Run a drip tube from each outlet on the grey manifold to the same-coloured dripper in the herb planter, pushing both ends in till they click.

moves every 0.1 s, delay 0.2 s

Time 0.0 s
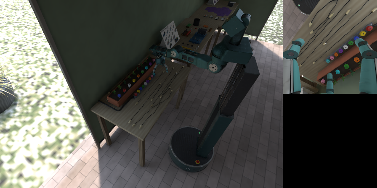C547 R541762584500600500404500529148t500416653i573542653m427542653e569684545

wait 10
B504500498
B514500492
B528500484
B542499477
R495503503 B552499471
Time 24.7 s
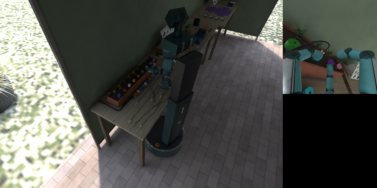C547 R520788636442502582577468555041t500471637i525514637m475514637e552771535

R515480488479516504500t500495504i505503505m495503505
R513482494478516504500i503502504m497502504
R513485498478516504500t500492510i508504511m492504511
R513488501478517504500t500496506i501501501m499501501
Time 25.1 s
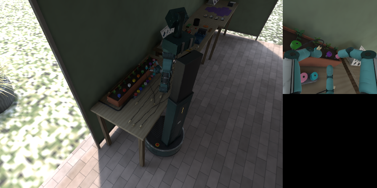C547 R527781628455518588586482548049t500468638i528516638m472516638e548769524

R513491502478517504500t500496506i505503507m495503507
R513494501478516505500t500498504
R514496501478517505500
R515498501478517504500
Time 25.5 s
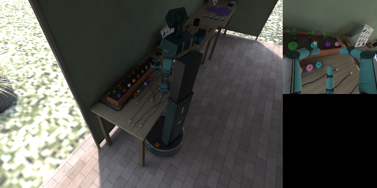C547 R533776628474544586596499529061t500461647i533519645m467519645e549769522

R515500500478516504500t500498500
R515501499477516504500
R515503498477517504500t500499500
R515504497478517504500
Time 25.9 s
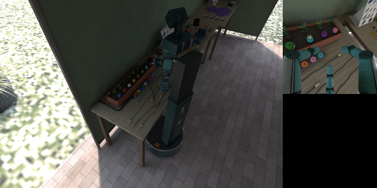C547 R540775628489568573599511504068t500459650i537521650m463522650e552771531

R514506496477516504500
R513507495477516504500
R512509494477517504500
R510511493478517504500
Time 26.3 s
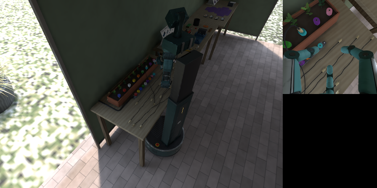C547 R546778626499588548596514477069t500458650i537521650m463521650e554771544

R507514493479515504500
R504516494481513503500
R501517494487510502500
R499517495492506501500
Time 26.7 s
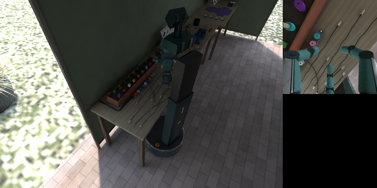C547 R551783622501598518587508451069t500458650i537521650m463521650e556770554

R499511497
hold
hold
R500500500500500500500
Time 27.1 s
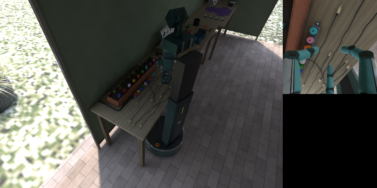C547 R551789620500600504581502442069t500458650i537521650m463521650e556770555

Rt500502497i498499497m502499497
Rt500506499i493496498m507496498
Rt500502498i498499498m502499498
Rt500505499i493496498m507496498
R499499501501500499500t500499498i501500497m499500497
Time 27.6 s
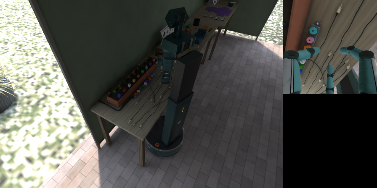C547 R551789620500600504581502442061t500461648i534519648m466519648e556770555

R494494503502497495500t500502495i499500496m501500496
R487490505504493489500t500509495i490494496m510494496
R477490505507489483500t500500499i500500498m499500498
R470492502509486479500t500502499i496498498m504498498
